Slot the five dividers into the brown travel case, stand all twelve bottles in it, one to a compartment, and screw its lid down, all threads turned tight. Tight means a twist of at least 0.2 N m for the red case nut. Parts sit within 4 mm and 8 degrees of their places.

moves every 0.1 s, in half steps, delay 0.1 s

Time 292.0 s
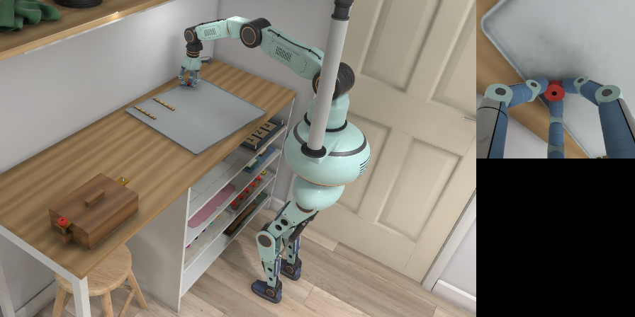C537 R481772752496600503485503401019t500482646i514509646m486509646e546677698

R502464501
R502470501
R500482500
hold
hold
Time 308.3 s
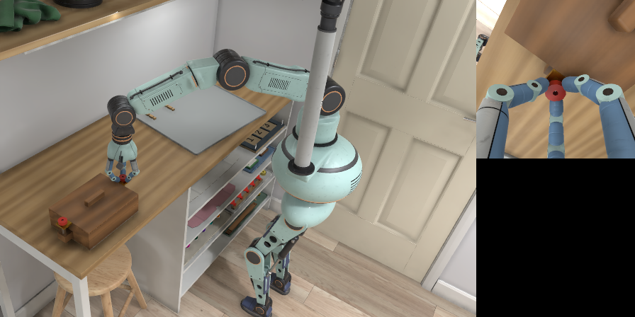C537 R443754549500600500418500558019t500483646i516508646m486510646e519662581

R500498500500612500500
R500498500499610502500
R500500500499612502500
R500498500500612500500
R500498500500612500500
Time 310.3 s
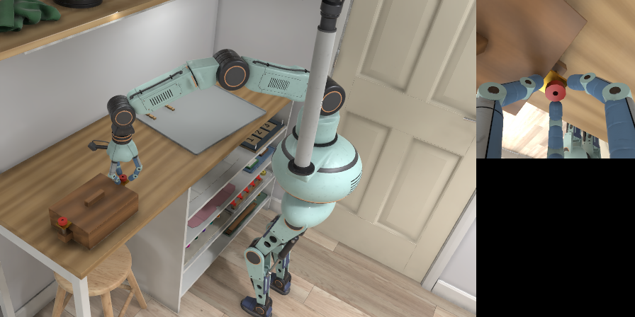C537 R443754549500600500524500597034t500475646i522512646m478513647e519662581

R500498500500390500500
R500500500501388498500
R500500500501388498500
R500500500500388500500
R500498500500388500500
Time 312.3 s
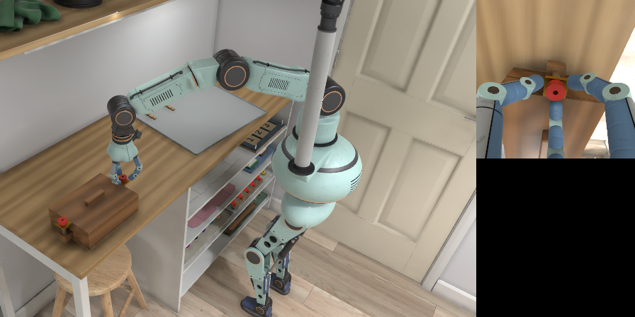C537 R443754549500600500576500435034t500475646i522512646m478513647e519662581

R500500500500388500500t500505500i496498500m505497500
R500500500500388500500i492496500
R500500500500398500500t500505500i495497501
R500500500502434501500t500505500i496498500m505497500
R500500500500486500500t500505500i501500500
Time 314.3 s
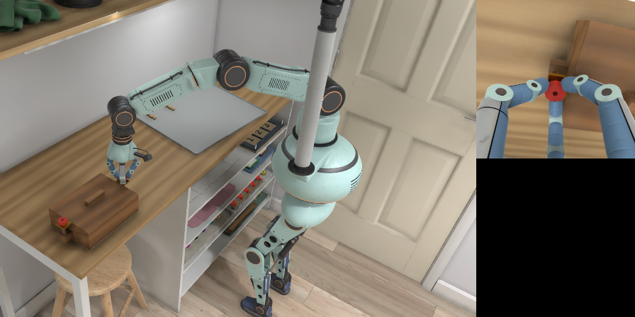C537 R443754549500600501411500454019t500483646i515508646m485509646e519662581

R497498501499612502500
R499498502499612502500
R500498500500612500500
R500498500500612500500
R500498500499610502500
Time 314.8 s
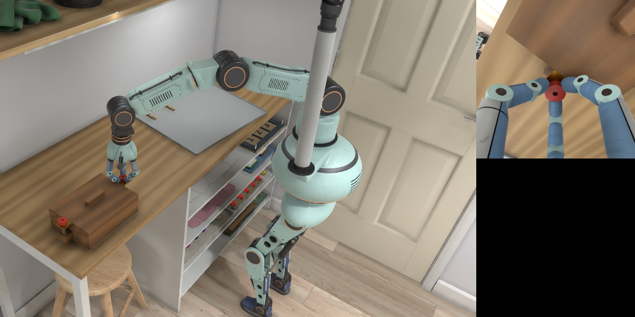C537 R443754549500600500417500555019t500482646i515508646m484509646e519663581

R501498503499612502500
R501498503500612500500i481494490m518489489
R500498500500612500500
R502498501500610500500
R502498501499612502500
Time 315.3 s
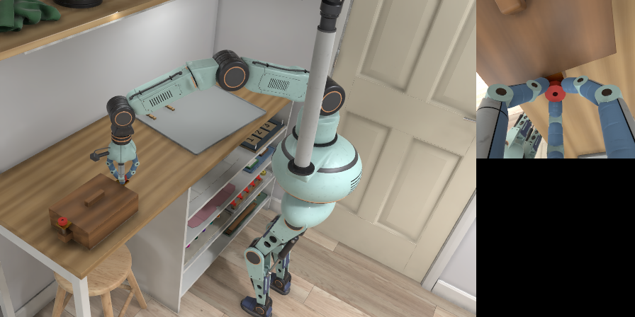C537 R443754549500600500507500600019t500483646i515508646m484509646e519662581

R500498500500612500500t500510495i485495493m514491492
R503498499500612500500t500503499i495498498m505497498
R501498498500604500500t500499500i501500500m499500500
R501498498500566500500t500497500i502502500m497501500
R500500500t500495500i503503500m495502500
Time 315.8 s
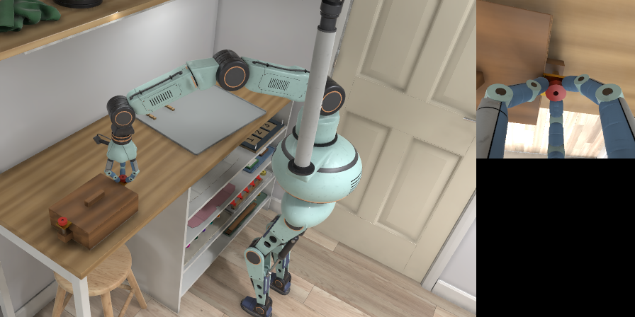C537 R443754549500600500584500554024t500480646i518509647m482511646e519662581

Rt500494500i504505500m495502500
hold
Rm498501500
R500500500500474500500
R500500500500430500500
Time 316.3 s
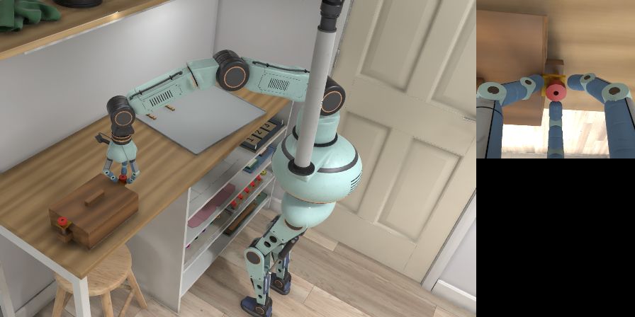C537 R443754549500600500580500561034t500475646i522513647m478513646e519662581

R500500500500400500500
R500500500500390500500
R500500500500388500500
R500500500500388500500
R500500500500388500500
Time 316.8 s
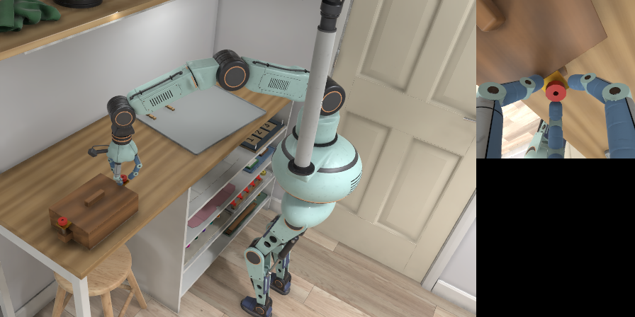C537 R443754549500600500491500600034t500475646i522513647m478513646e519662581

R500500500500388500500
R502500501500390500500
R502500501501390498500
R500500500501390498500
R500500500500388500500
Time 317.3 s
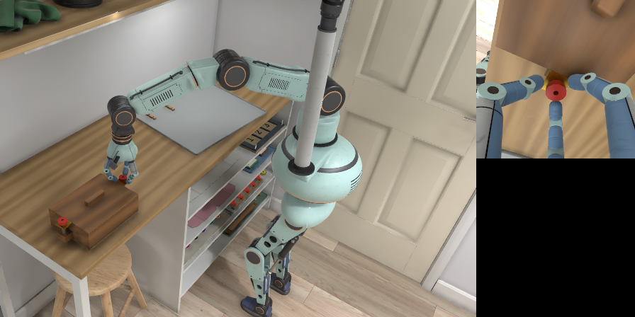C537 R443754549500600500409500541034t500475646i522513647m478513646e519662581

R500500500500388500500
R499500502500388500500
R500500500500390500500
R500500500500390500500
R500500500502388501500
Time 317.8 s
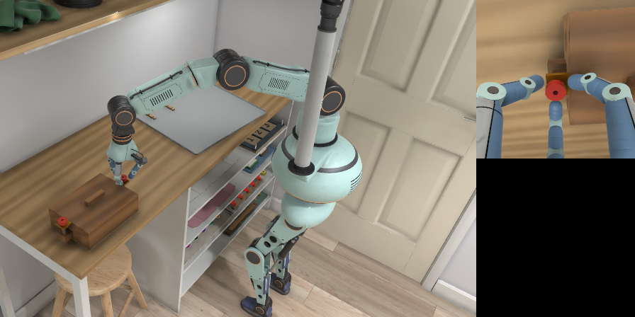C537 R443754549500600500420500440034t500475646i522513647m478513646e519662581

R500500500502388501500
R500500500501388498500
R500500500501388498500
R500500500500390500500
R500500500500390500500
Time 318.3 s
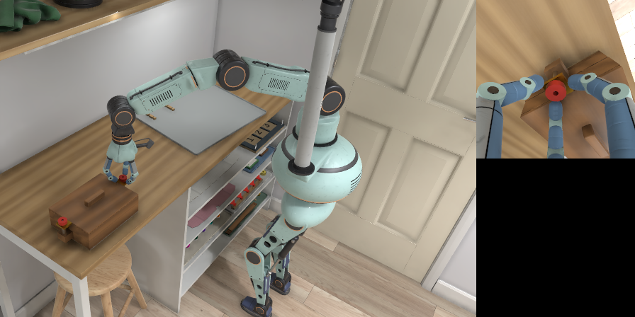C537 R443754549500600500513500401034t500475646i522513647m478513646e519662581

R500500500502388501500
R500500500502390501500
R500500500500390500500
R500500500500388500500
R500500500500388500500t500509500i496497500m508495500
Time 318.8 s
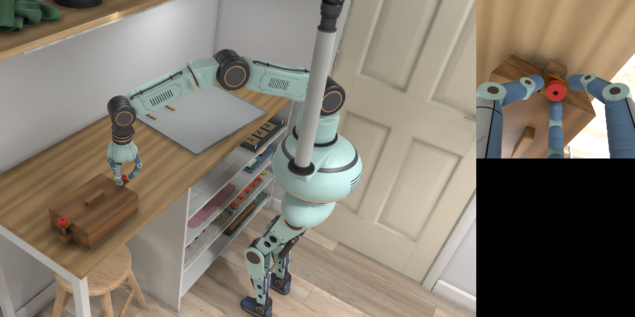C537 R443754549500600500593500463034t500475646i522513647m478513646e519662581

R500500500501390498500
R500500500500414500500t500504500i496497500m504498500
R500500500500458500500t500499500i495497500m501499500
R502500501500514500500i495497500
R500500500500570500500t500503499i497498498m505498498
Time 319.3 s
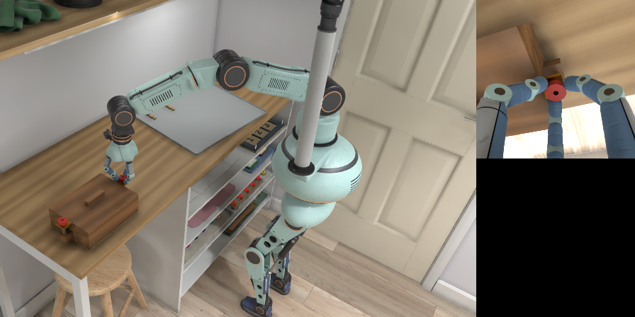C537 R443754549500600500600500508023t500479647i516509647m483509647e519662581

R500500500500602500500t500509497i493496496m510495496
R500500500500612500500t500513495i487494492m515491492
R498500499499612502500t500514493i482492490m518488489
R500500500500610500500t500514493i481493489m518487488
R501498498500612500500m517486489
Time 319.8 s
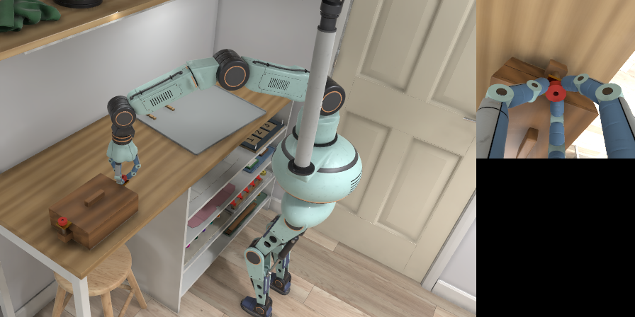C537 R443754549500600500565500424019t500483646i516506646m486511646e519662581

R500498500500612500500i481494490
R500498500500610500500
R498498499500612500500
R498498499500612500500
R500498500499612502500i481495491m517486489
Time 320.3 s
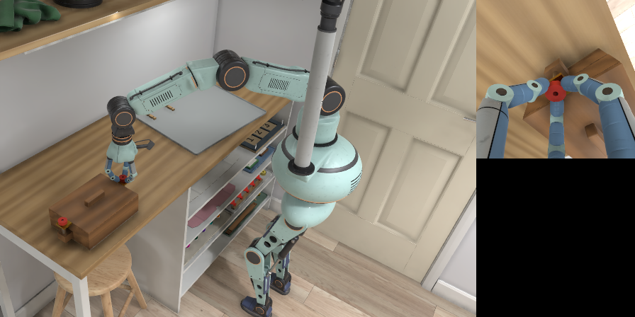C537 R443754549500600500456501410019t500483646i516506645m486510646e519662581

R500498500499612502500
R500498500500612500500
R498498499500612500500i480496490m517485488
R500498500499610502500
R499498502499612502500
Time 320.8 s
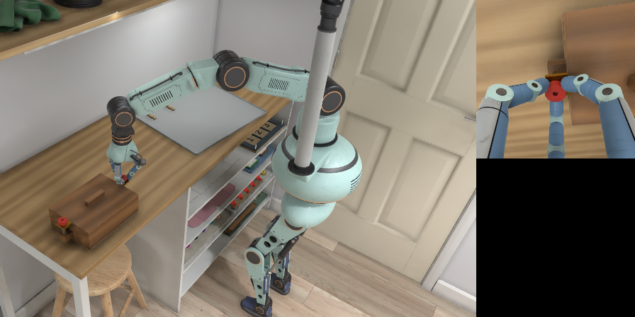C537 R443754549500600501401500484019t500483646i516507646m485510646e519662581

R499498502498610499500
R499498502498612499500
R500498500499612502500
R500498500499612502500
R502498501500612500500
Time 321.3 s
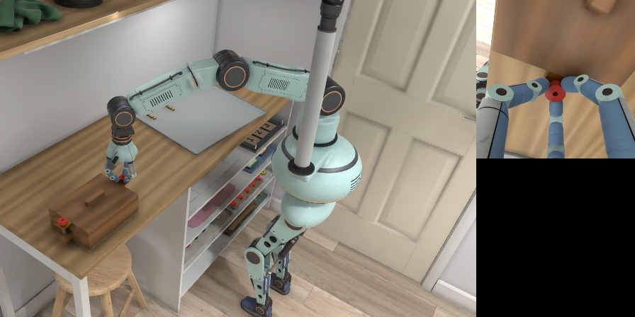C537 R443754549500600500438500578019t500483646i515508646m485510646e519662581

R502498501500612500500
R502498501500612500500
R502498501500612500500i481496491
R502498501500612500500
R502498501499610502500t500507497i490498496m509493495
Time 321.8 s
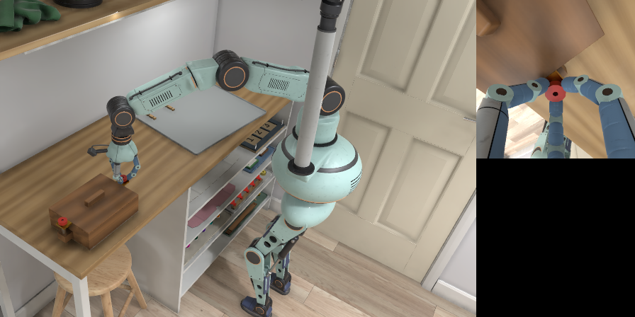C537 R443754549500600500538500592019t500483646i516508646m485509646e519662581

R502498501499612502500t500501500i500499500m501500500
R501498498500588500500t500498500i502501500m498501500
R501500498500542500500t500496500i503502500m496501500
Rt500494500i503504500m494501500
Rt500494500i504505500m494501500
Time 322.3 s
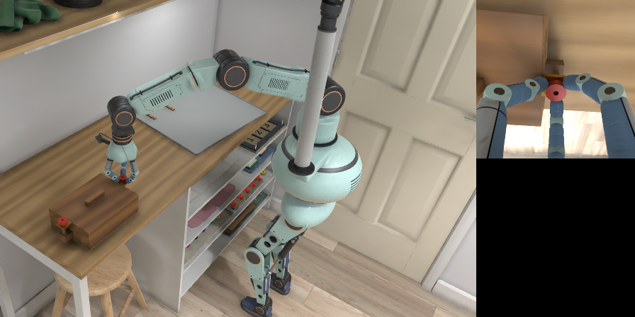C537 R443754549500600500584500554027t500479646i519509646m481511647e519662581

Rt500497500i502503500m497501500
R500500500500474500500t500499500
R500500500500428500500
R500500500500396500500
R500500500503386499500
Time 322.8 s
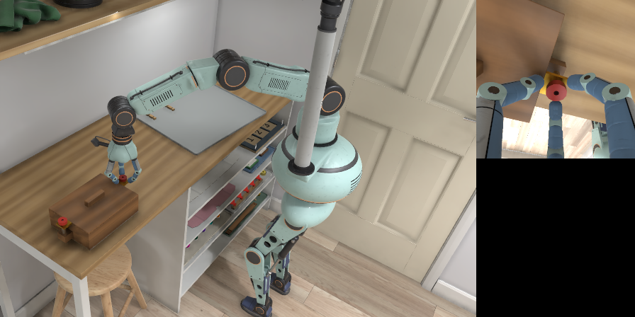C537 R443754549500600500551500586033t500475646i521512646m478512647e519662581

R499500502503384499500
R500500500500384500500
R500498500498386499500
R500498500501386498500
R499502502501386498500
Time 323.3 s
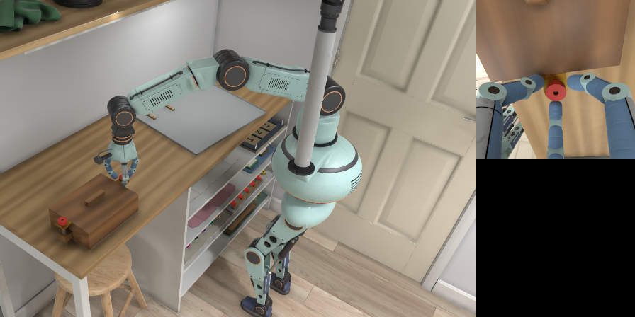C537 R443754549500600500447500585033t500475646i521512646m478512647e519662581

R500502500500384500500
R500500500500386500500
R500498500500384500500
R500500500500384500500
R500500500500384500500
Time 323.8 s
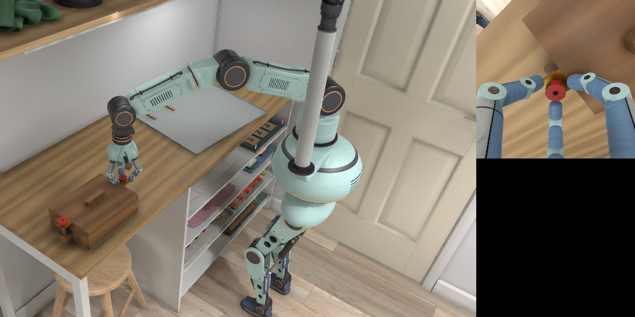C537 R443754549500600500400500491033t500475646i521512646m478512647e519662581

R500500500501386498500
R500500500501386498500
R500500500500386500500
R500500500500384500500
R500500500500384500500t500504500i496498500m504497500
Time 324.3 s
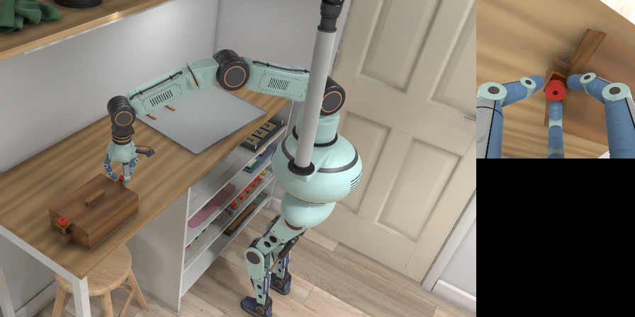C537 R443754549500600500462500407033t500475646i521512646m478512647e519662581

R500500500500384500500
R500500500502412501500t500504500m504497500
R500500500502458501500t500504500i496498500m505498500
R500500500500490500500t500504500i496498500m505498500
Rt500499500i496498500
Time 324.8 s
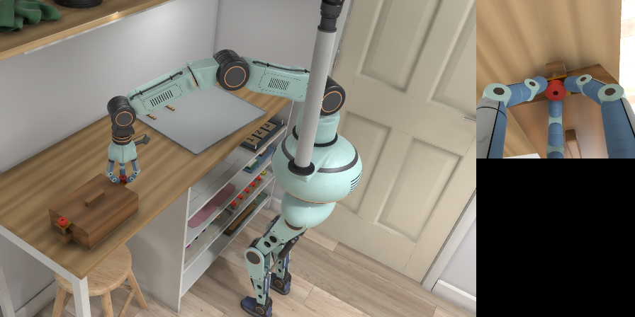C537 R443754549500600500524500403023t500480647i517510647m484509647e519662581

Rt500505498i494496497m507496496
Rt500515492i481489488m520488487
Rt500525487i472483479m529483478
R500498500500526500500t500524486i471484478m530483477
R500498500500572500500t500525485i470483477m531483476
R500498500500606500500i469484476m531481475
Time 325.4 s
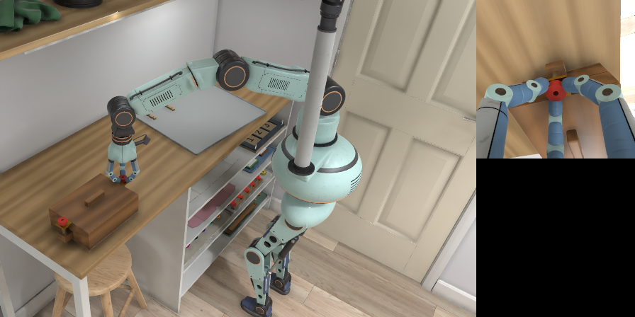C537 R443754549500600500509500400018t500483645i516507645m486509646e519662581

R500498500500616500500i467487477m529478475
R501498498500614500500t500524486i466489476m528476475
R501498498499616502500i465490476m527475475
R500498500499600502500i465491476
R500498500500572500500
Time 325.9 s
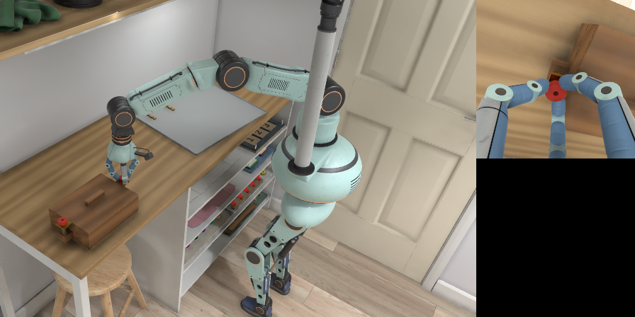C537 R443754549500600500417500444017t500484645i517504645m488511646e519662581

R500498500500552500500
R500498500500546500500i465491476m527474474
R500498500500546500500
R500498500500546500500i464492476
R500498500499546502500
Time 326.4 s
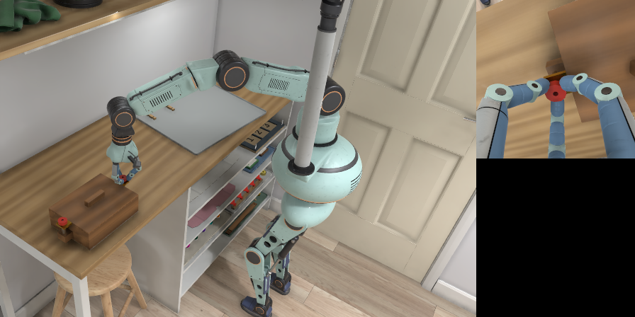C537 R443754549500600501400500491017t500483645i516506645m486510646e519663581

R499498502499546502500
R499498502498546499500
R501498503498546499500i468490477
R500498504500544500500
R500498504500544500500
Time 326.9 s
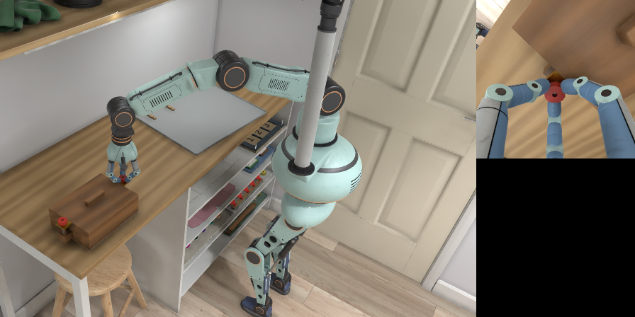C537 R443754549500600500407500538018t500484645i513508645m483508646e519662581

R501498503500546500500
R501498503500546500500
R501498503500546500500
R503498503500546500500m532478473
R503498503500546500500
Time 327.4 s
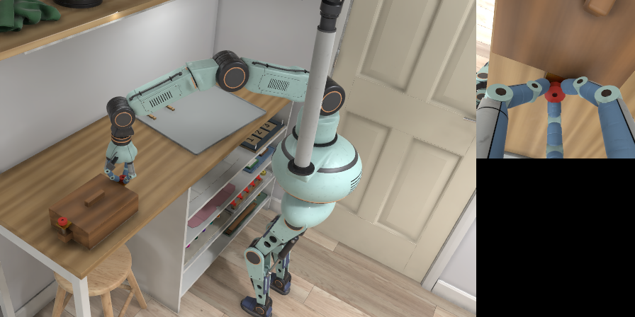C537 R443754549500600500429500570018t500484645i513508645m483508646e519663581

R503498503500546500500
R503498503500546500500
R503498503500546500500
R503498503500546500500
R504498501500546500500
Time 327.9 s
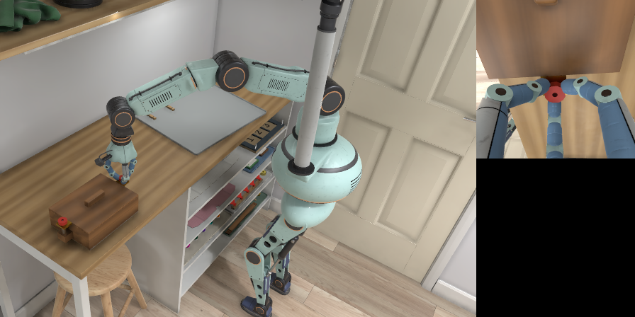C537 R443754549500600500466500594017t500484645i513508645m484508646e519663581

R504496501500546500500
R504498501500546500500t500523486m532475472
R504498501500538500500
R502498501500500500500i465496478m529472472
Rm527470473
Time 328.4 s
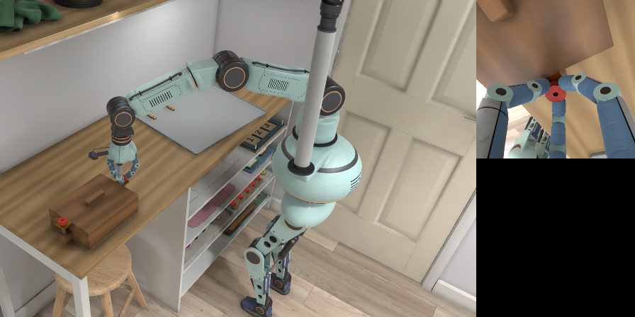C537 R443754549500600500501500600017t500484645i516503645m488513645e519663581

hold
Ri464498478m526471473
hold
Rt500523487i464499478m526470473
R502500501500504500500
R502500501500510500500
R502498501500512500500i464500478m526469472
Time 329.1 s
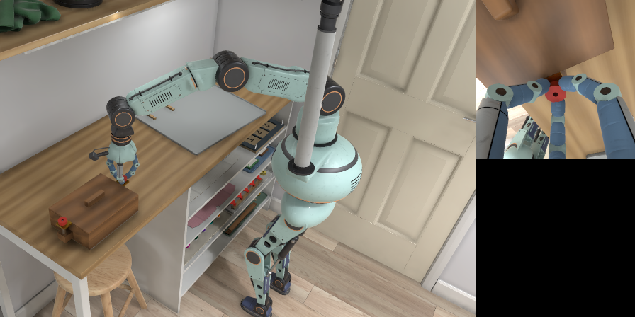C537 R443754549500600500496500600017t500484645i516504645m487512646e519663581

hold
Ri463502478m525468472
hold
Rt501521488i464501479m525469473
Rt500511495i482497491m514483489
Rt500499500i500499500m501500500
Rt500498500i502501500m498501500
R500498500t500496500i503503500m496502500
Rt500496500i502504500m496501500
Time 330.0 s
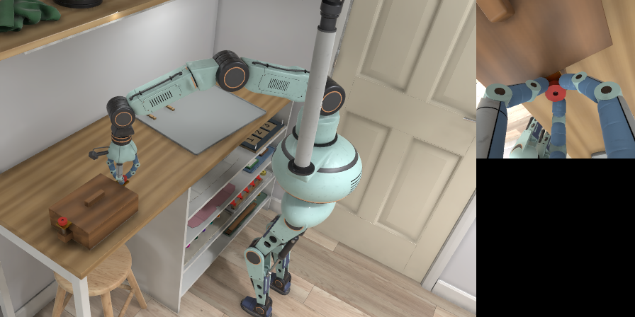C537 R443754549500600500500500600023t500481646i519504646m486514646e519663581

Rt500497500m497501500
Rt500499500i502503500m497500500
Rt500499500i502503500m497499500
Rt500498501i501504501m497499501
Rm497499500
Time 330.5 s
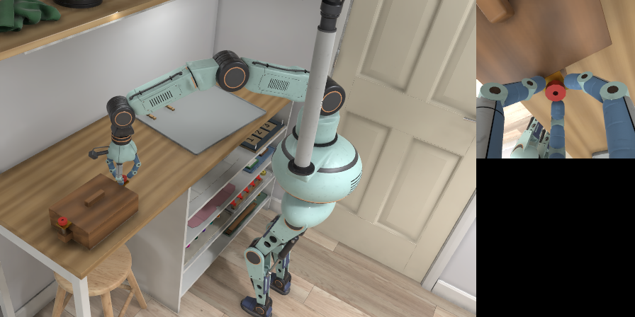C537 R443754549500600500501500600031t500477646i521510646m480514647e519663581

Rt500498501i500503501m498499500
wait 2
R500488500
R500468500t500499500i501501500m499500500
R503446499t500487500i512507500m489506500
R508432496t500487500m488506500
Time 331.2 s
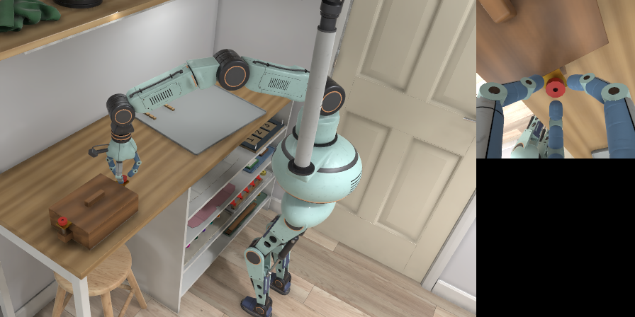C537 R443749549500600500501500600034t500475647i522513647m478513646e520659581

R525432484
R549448467t500496500
R566468454
R579486448500500500500
R582496447
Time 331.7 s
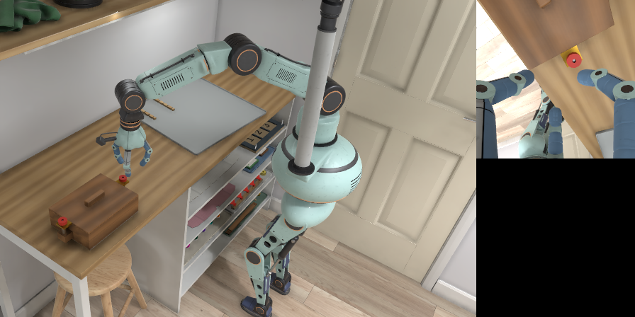C537 R455736541500600500501500600060t500462647i533519647m467519646e529642578

R579498448
R563500457
R543500469
R525500484
hold
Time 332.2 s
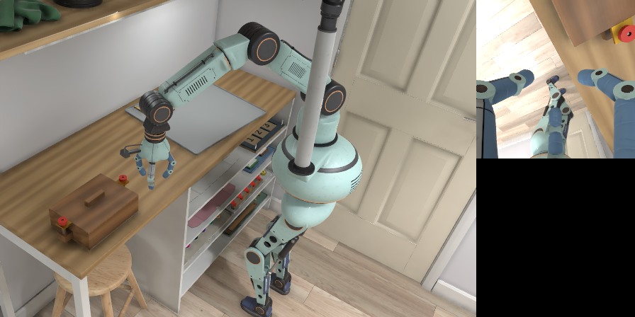C537 R472736530500600501500499600060t500462647i533519647m467519646e537635574

R500500500
hold
hold
R500500500
hold
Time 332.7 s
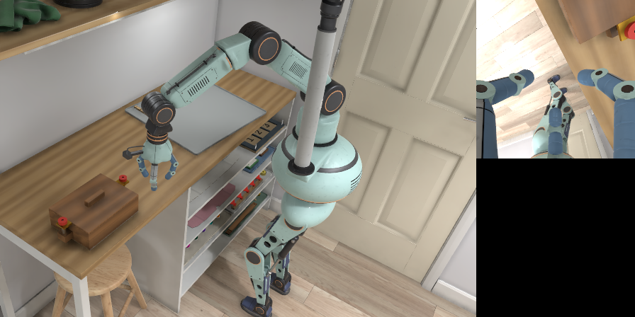C537 R473736530500600500501500600060t500462647i533519647m467519646e537635574

hold
hold
hold
hold
hold
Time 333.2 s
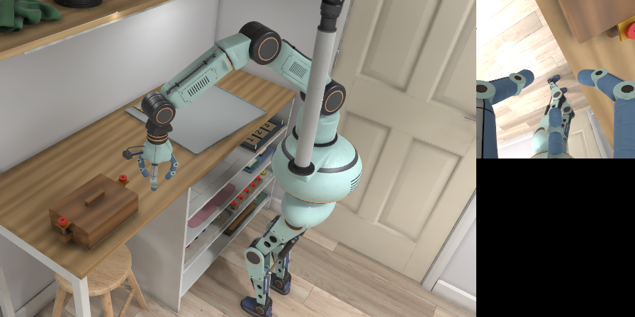C537 R473736530500600500501500600060t500462647i533519647m467519646e537635574

done
